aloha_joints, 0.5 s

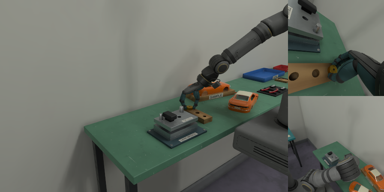R joints 60 47 69 129 -83 15 28, 441 101 33, 0 0 -100, 75 66 0, 22, tips 13 21 104, 20 56 105, 5 55 105. Torso joints 513. Base. Camera -155 762 413, 77 -54 -35, -58 -81 -2
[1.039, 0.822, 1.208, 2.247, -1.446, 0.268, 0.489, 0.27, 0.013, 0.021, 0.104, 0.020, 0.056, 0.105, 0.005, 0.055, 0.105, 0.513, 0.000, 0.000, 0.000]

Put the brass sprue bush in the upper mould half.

[1.102, 0.835, 1.299, 2.249, -1.343, 0.328, 0.392, 0.08, 0.014, 0.031, 0.102, 0.019, 0.051, 0.104, 0.006, 0.050, 0.103, 0.513, 0.000, 0.000, 0.000]
